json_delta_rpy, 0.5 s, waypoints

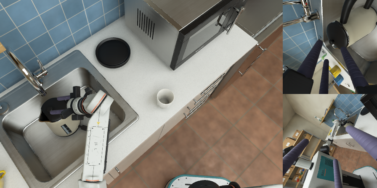R 457 -97 1316, -17 98 -7, 97 16 -16, 116. L 400 805 1011, 11 80 -59, -18 -57 -80, 60. Camera 72 465 1933, 41 0 -91, 7 -100 3

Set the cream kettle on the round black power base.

{"right": {"position": {"x": -0.7, "y": -0.2, "z": 0.2}, "rotation": {"roll": 0.1, "pitch": -0.1, "yaw": 0.0}}, "left": {"position": {"x": 33.7, "y": -29.5, "z": -24.9}, "rotation": {"roll": -6.8, "pitch": -28.3, "yaw": 17.3}, "grip": 0.64}}
